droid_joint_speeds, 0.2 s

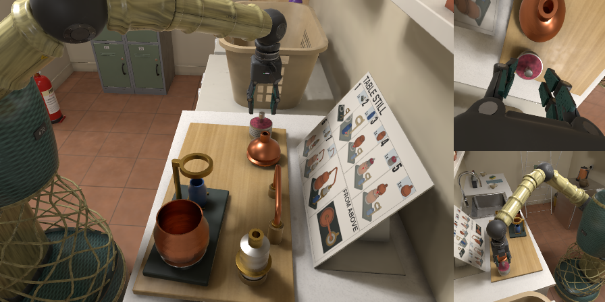R joints 127 0 46 71 -37 -72 132, 838 118 129, -1 0 -100, -100 -6 1, 53. Torso joints 557. Camera 798 -752 647, -6 78 -63, 100 8 1

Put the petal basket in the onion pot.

[-0.03, -0.01, -0.06, 0.08, 0.00, 0.12, 0.03, 0.63, 0.000]
